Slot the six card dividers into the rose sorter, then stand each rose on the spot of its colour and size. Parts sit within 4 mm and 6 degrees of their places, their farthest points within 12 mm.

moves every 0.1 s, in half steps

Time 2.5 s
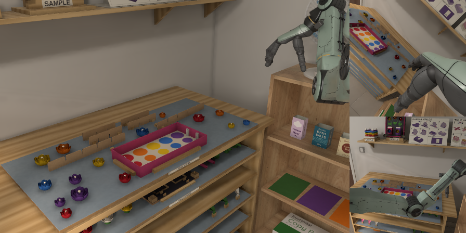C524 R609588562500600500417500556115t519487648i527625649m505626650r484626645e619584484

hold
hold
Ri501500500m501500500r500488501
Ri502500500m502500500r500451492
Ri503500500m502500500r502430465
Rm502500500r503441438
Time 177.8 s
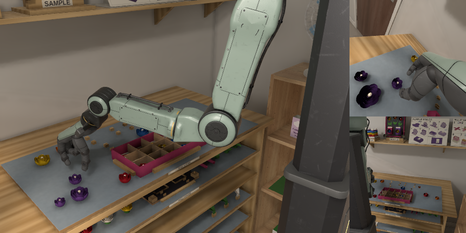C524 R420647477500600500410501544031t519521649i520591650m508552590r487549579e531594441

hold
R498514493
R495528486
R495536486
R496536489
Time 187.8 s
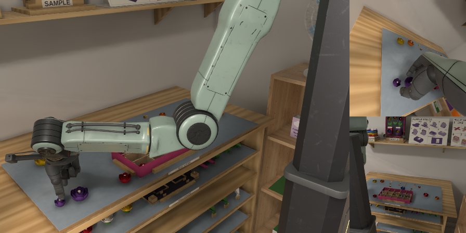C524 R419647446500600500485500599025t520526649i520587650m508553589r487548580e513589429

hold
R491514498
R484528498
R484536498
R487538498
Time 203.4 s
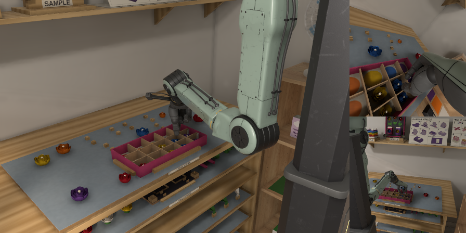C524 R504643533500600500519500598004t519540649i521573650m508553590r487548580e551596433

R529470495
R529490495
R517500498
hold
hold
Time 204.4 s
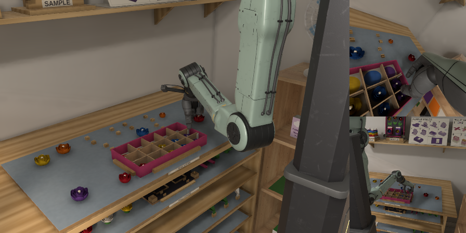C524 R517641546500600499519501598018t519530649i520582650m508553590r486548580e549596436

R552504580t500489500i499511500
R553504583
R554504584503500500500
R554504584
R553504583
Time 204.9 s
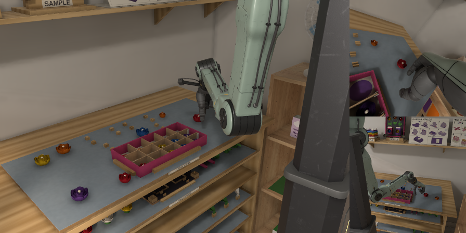C524 R532642569500600499519501598032t519521649i519591650m508553590r487548580e546594452

R553504583
R554504584
R554504584
R553504583
R551504582
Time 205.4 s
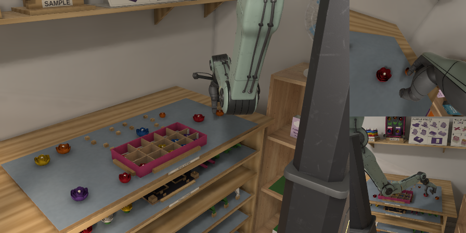C524 R547644592500600499519501598032t519521649i519591650m508553590r487548580e548588473

R548504576
R544504568
R536504558
R526508542
R515512529
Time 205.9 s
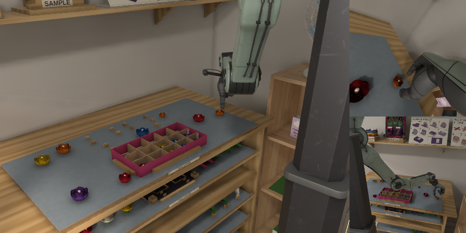C524 R557646608500600499519501598032t519521649i519591650m508553590r487548580e552579491

R506510515
hold
hold
hold
R493514502
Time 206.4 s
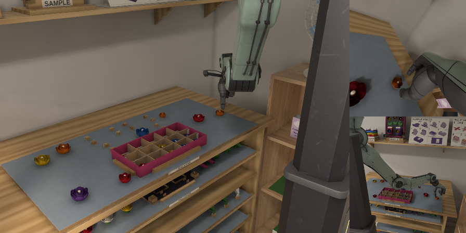C524 R558647609500600500519500598032t519521649i519591650m508553590r487548580e552578493

R486528505
R485536504
R488536503
R492530501
R496522499
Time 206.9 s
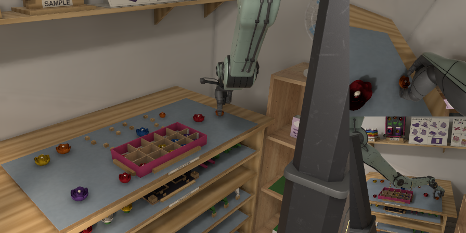C524 R555656610500600500519500598032t519521649i519591650m508553590r486548580e551575496

hold
R500502500
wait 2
R500500500t500503500i500498500
Rt500507500i500495500
Rt500506500i500495500
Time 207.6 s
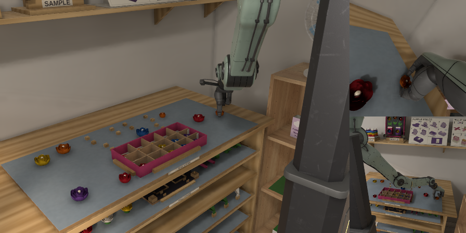C524 R555657610500600500519500598028t519524649i520589650m508553590r487548580e551575497

Rt500505500i500494500
Rt500504500i500494500
Rt500504500i500494500
Rt500502499i500497499m500500499r500500499
Rt501504499i501495499m500500496r500500497
R500498500r500500496
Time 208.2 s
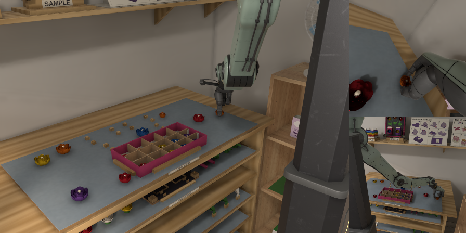C524 R555657610500600500519500598021t519528649i520584650m508553589r487549579e551575497

R500482500t501506499i501494499m500500496r500500496
R500462497t500506499m500500496r500500496
R493442490
R481436475m500500496r500501497
R462452451
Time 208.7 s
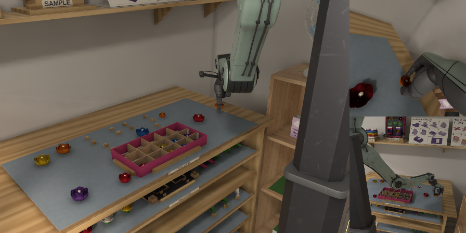C524 R553645608500600501519499598021t520528649i520583650m508553582r487549573e550579491

R444476428
R434492418
R433500416
R436502416
R434502415
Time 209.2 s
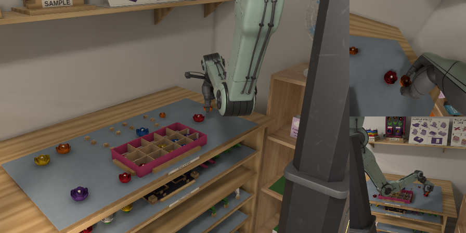C524 R536642586500600501519499598021t520528649i520583650m508553581r486550572e545590470

R433502416
R433504416
R434504415
R434502415
R434502415
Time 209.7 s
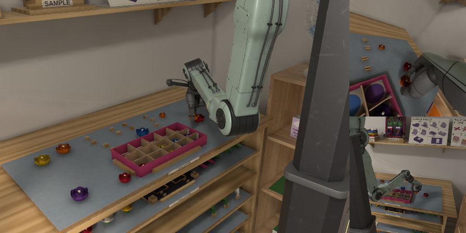C524 R518642563500600501519499598021t520528649i520583650m508553581r486550572e544594451

R433502416
R433502416
R433504416
R434504415
R434502415
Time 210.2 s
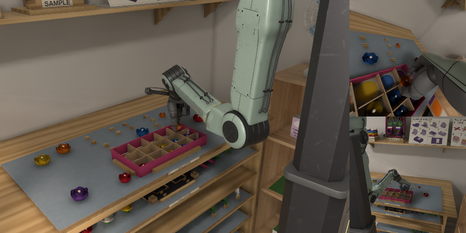C524 R501642540501600501519499598021t520528649i520583650m508553581r486550572e547596438

R433502416
R434504418
R438502420
R440504424
R448510436
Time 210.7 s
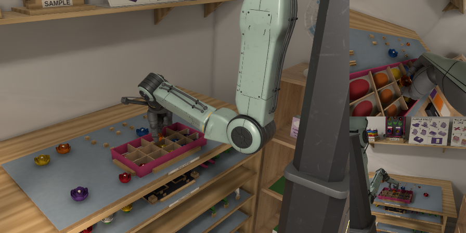C524 R484642518500600501519499598021t520528649i520583650m508553581r486550572e549596435

R460518450
R474524468
R486526485
R496518495
hold
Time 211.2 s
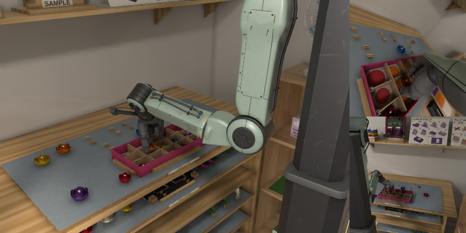C524 R477648511500600501519499598021t520528649i520583650m508553581r486550572e549596435

hold
hold
R501498498
R500498497
hold
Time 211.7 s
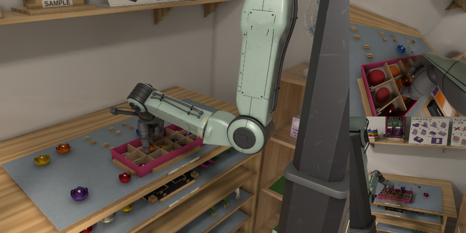C524 R477648510500600500519500598021t520528649i520583650m508553581r486550572e549596435

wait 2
Rt499495500i499503500
Rt498496501
Rt498493501
Rt499493501i501503501r500501499
Rt499493500i501503500
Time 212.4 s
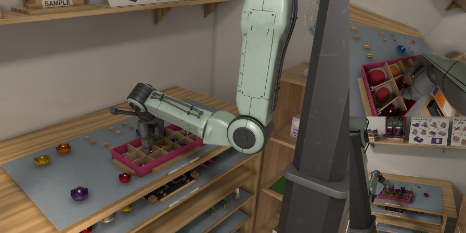C524 R477647510500600500519500598029t518521650i520587650m508553581r486550572e549596435

Rt499493500i501503500
Rt499493500i501503500
Rt499493500i501503500
Rt499493500i501503501
Rt499494500i501503501
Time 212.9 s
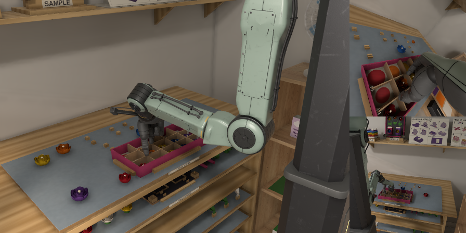C524 R477647510500600500519500598043t516511650i521592651m508553581r486551571e549596435

Rt499495500i501503500
Rt499495500i501503500
R502498501t504496499i498495499m500500509r500498509
R503488502t504501499i497491499
R505480504t503506499i498488499
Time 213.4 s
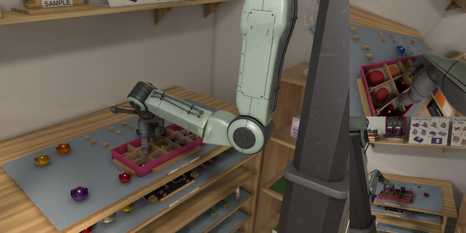C524 R478646511500600500519500598045t519506649i520588650m508552589r487548579e549596435

R507490508t501509500i500489500
R508504509t500510500i501489500
R505508506t500511500i500494500
Rt500511500i500494500
R500500500t500511500i500496500
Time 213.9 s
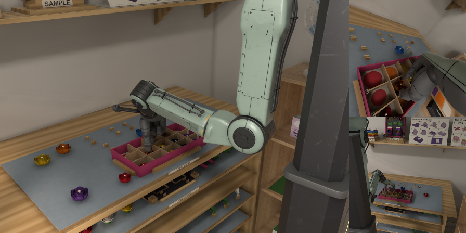C524 R479646512500600500519500598023t519521649i521575651m508553590r486549580e550596435

Rt500511500
Rt500512500
Rt500512500
Rt501504499i501495499r500500499
Rt501500500i500499500
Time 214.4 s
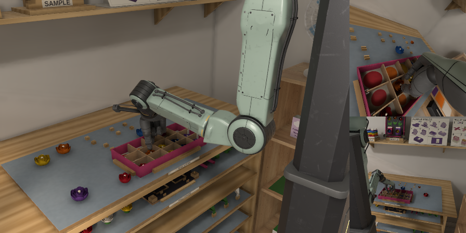C524 R479646512500600500519500598007t520536648i521571650m508553590r487549580e550596435

Rt500502500i500501500
Rt500504500
Rt500503499i500498499
Rt501511497i502488496m500500497r500500498
Rt500501500i500501500m499500500r500500501
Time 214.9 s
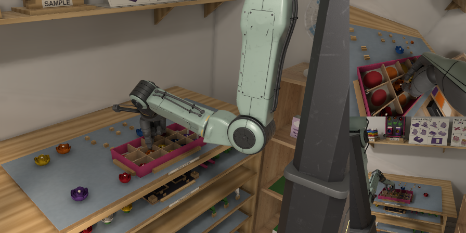C524 R479646512500600500519500598000t520543647i522565648m508553588r487549578e550596435

Rt500504499i500498499m500500499r500500499
Rt500508498i501494498m500500496r500500497
R500508500t500508498i501492498m500500496
R500518500t500504499i500497499m500500496r500500496
R502522501t499494502i498510503m500500503r500500504
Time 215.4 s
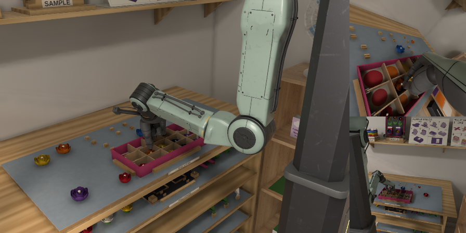C524 R479648512500600500519500598000t520547646i523564648m508553584r487549575e550596435

R500522500t500493502m500500503
R500520500t500493502
R500516500m500500502
R498510499
R495504496m500500502
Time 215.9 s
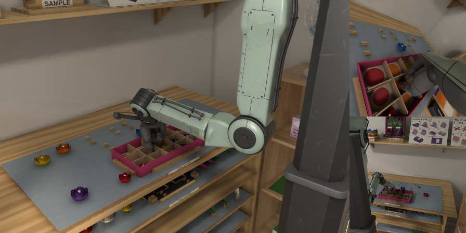C524 R479652512500600500519500598003t519541648i521573650m508553589r487549580e550596434

R494504495
R492504494t500498501
R494504495
hold
R500498500t501497501
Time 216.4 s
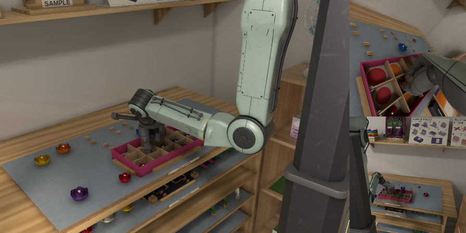C524 R478652511500600500519500598003t519541648i521573650m508553590r487549580e549596435

R500490500
R500476500
R501464498t500500499
R511454498t500501500
R524450495t500501500
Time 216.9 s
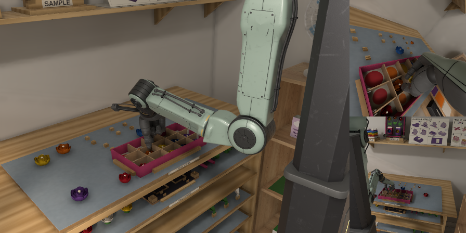C524 R479643511500600500519500598005t520539649i521573650m508553590r487549580e550596434

R532464494
R532486494
R522500494
hold
hold
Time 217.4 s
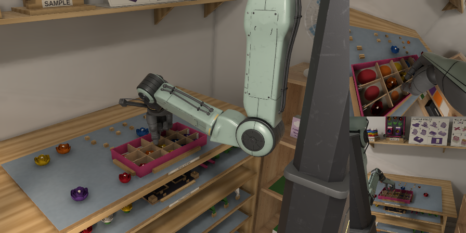C524 R485640509500600500519500598004t520539649i521573650m508553590r487549580e554596431

hold
R502502524500498500500t500499500
R504502548500496500500t500496500i500504500
R504502568500494500500t500493500i499507500
R504504584500492500500t500490500i499510500
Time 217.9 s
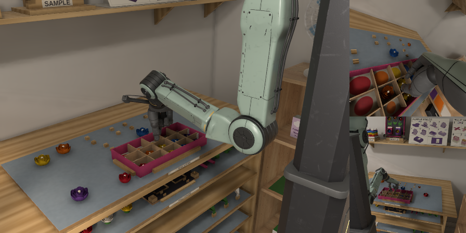C524 R486641521500600500516500599012t520534649i521578650m508553590r487549580e550596434

R506504595500490500500t500490500i499510500
R507504600502490501500
R505504602503490500500
R504504604503488500500
R504504604502488501500
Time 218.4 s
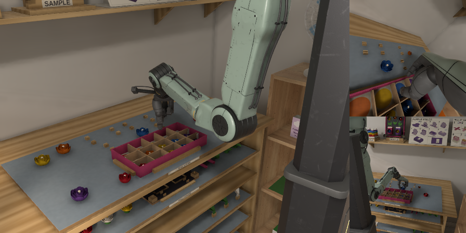C524 R487642549500600499505501600024t520526649i520586650m508553590r487549580e540595447

R507504603502490501500
R506504605503490500500
R504504604503488500500
R505504602502488501500
R505504602502490501500
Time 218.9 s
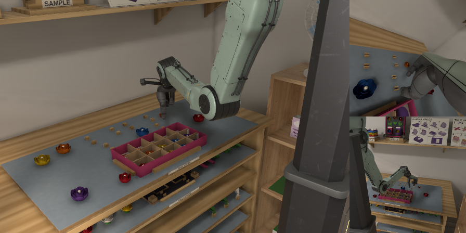C524 R489644577500600499495501600024t520526649i520586650m508553590r487549580e533589468

R505504602503490500500
R505504599503490500500
R505504586502492501500
R503504572502492501500
R502508554503494500500
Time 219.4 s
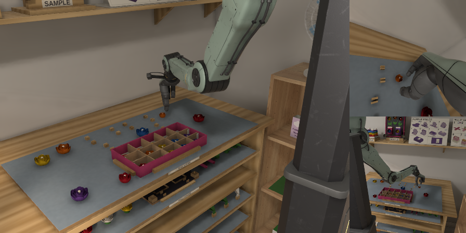C524 R490645601500600499486501599024t520526649i520586650m508553590r487549580e528577490

R501512536503496500500
R499510517
hold
hold
hold
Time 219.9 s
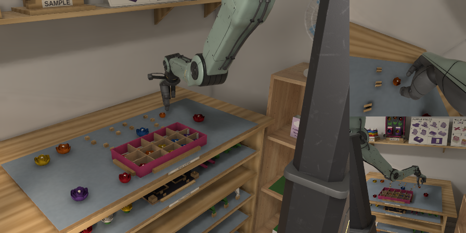C524 R490647604500600500485500599024t520526649i520586650m508553590r487549580e528573495

hold
hold
R490514503
R483528502
R482536501
R487538500
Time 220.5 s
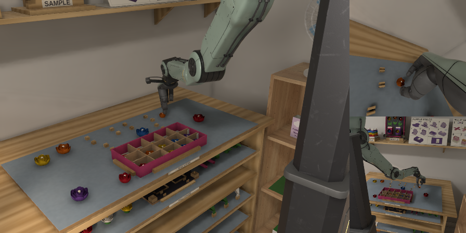C524 R487652605500600500485500599024t520526649i520586650m508553590r487549580e525570498

R492532501
R497524500
R500512500
hold
hold
hold
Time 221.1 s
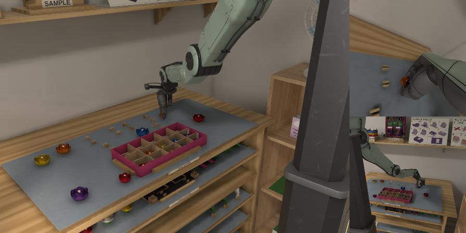C524 R486657605500600500485500599024t520526649i520586650m508553590r487549580e524567501

hold
R497500500
hold
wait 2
Rt500505500i500495500
Rt500507500i500494500
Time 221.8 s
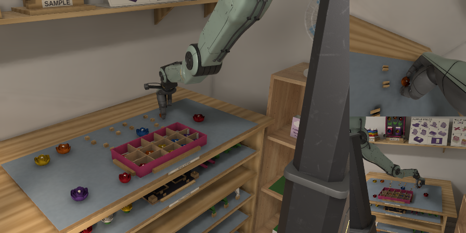C524 R486658605500600500485500599021t520528649i520584650m508553590r487549580e524567501

Ri500494500
Rt500505500i501494500
Rt500505500i501494500
Rt500501499i500498499
Rt500504498i500495498m500500498r500500498
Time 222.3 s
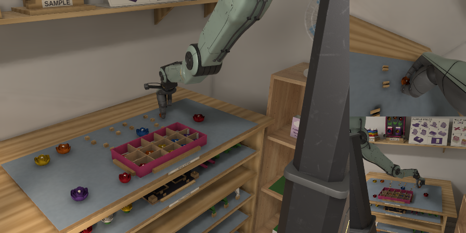C524 R486657605500600500485500599014t520533649i521579650m508553590r487549580e524567501

Rm500499496r500500496
R500490500t500506499
R500472500m500500496r500500496
R501454496500502500500t501505500m500500496
R501444486500506500500
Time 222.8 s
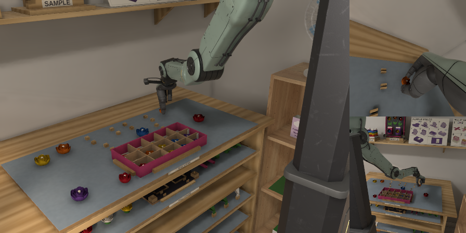C524 R486650604500600500486500599013t519533649i520578650m508553584r487549574e525570498

R499442474500508500500m500500498r500501498
R500460450500510500500
R500480430500512500500
R498492413498514499500
R498496403498516499500
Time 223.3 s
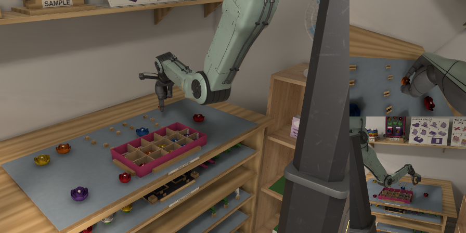C524 R486642587500600501497499600013t520533649i520578650m508553582r487550573e528582481

R500502394497518500500
R499502392497518500500
R498502393498518499500
R498504393498518499500
R498504393498518499500
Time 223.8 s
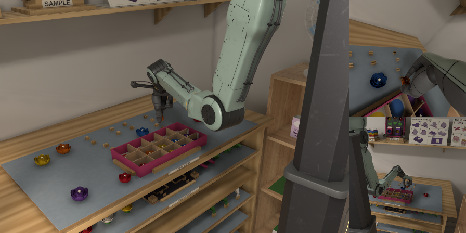C524 R486642558500600501515499599013t520533649i520578650m508553582r487550573e534592458

R498502393498518499500
R498502393497518500500
R498504393497516500500
R498504393498516499500
R498502393498518499500
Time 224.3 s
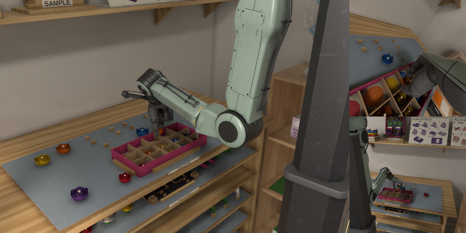C524 R485642528500600501531499595013t520533649i520578650m508553582r487550573e543595441

R499502396496518499500
R499504399496516499500
R499506412498514499500
R498512426497512500500
R500522447497510500500
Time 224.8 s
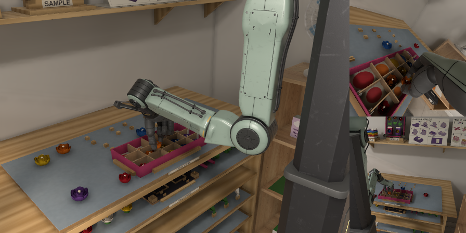C524 R485643505499600501543499590013t520533649i520578650m508553582r487550573e551596434

R499528472
R500524487
hold
R498502499
hold
hold
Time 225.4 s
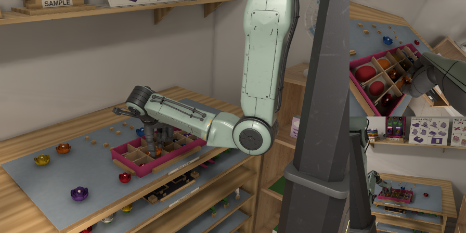C524 R485647502500600500545500590013t520533649i520578650m508553582r487550573e552596433

Rt499495500i500501500m500500499
Ri500503500
Rt498494501
Rt498494501i500503501
Rt498494501i500503501
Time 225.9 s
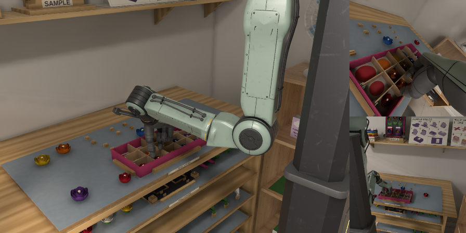C524 R485647502500600500545500590023t518526650i520582650m508553581r487550573e552596433

Rt499494501i501503501
Rt499494500i501503500
Rt499494500i501503500
Rt499494500i501503500
Rt499494500i501503500
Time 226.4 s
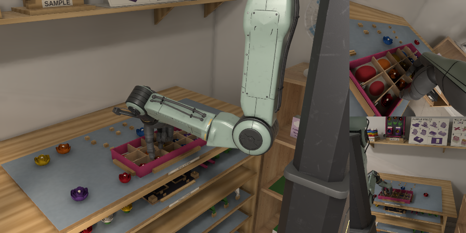C524 R485647502500600500545500590034t516516650i522587651m508553581r487550573e552596433

Rt499494500i501503501
Rt499494500i501503501
R500498500t504488498i497496499m500500508r500499507
R502490501500498500500t504491498i497492498
R503482502500496500500i498489499
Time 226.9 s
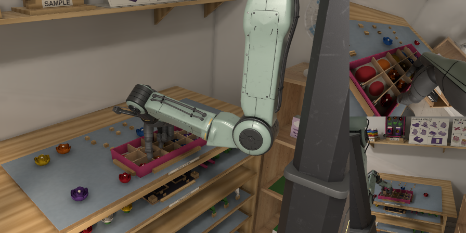C524 R485646502500600500544500590045t519504649i520583650m508552588r487549579e552596433

R505490506500496500500t501502500i500494500
R506504509500496500500t500507500i500495500
R504506505500496500500i501494500
Rt500505500i501494500
R500500500t500506500i501494500
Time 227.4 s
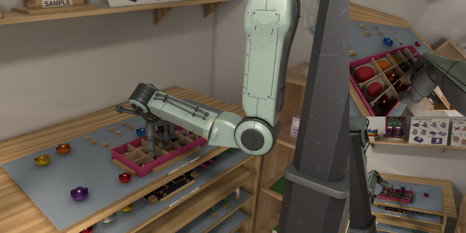C524 R486646503500600500541500591034t519510649i521574650m508553589r487549579e553596433

Rt500506500i500494500
Rt500507500i500495500
Rt500507500
Rt500507500
Rt500507500
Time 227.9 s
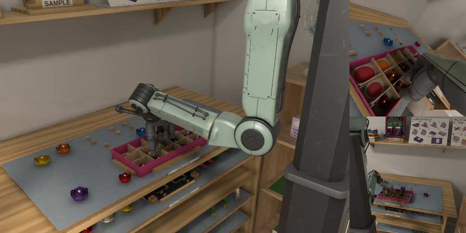C524 R486646503500600500541500591020t519521649i522568650m508553589r487549579e553596433

Rt500507500
Rt500507500
Rt500507500
Rt500507500
Rt500507500
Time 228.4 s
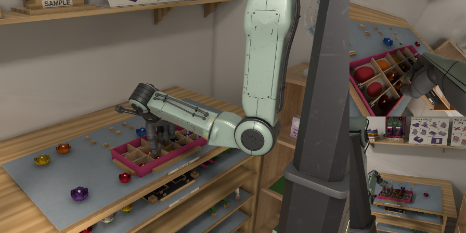C524 R486646503500600500541500591010t519532649i522568650m508553589r487549579e553596433

Rt500507500
Rt500506500
Rt500506500
Rt500506500
Rt500506500
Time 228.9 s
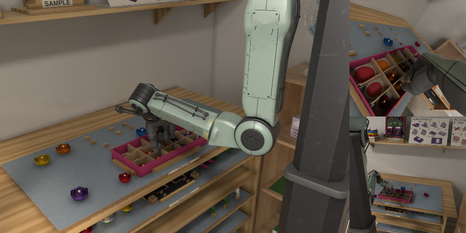C524 R486646503500600500541500591000t520541649i522568650m508553589r487549579e553596433

Rt500504499i501496499
Rt500502500i500499500
Ri500501500
hold
Ri500501500
hold
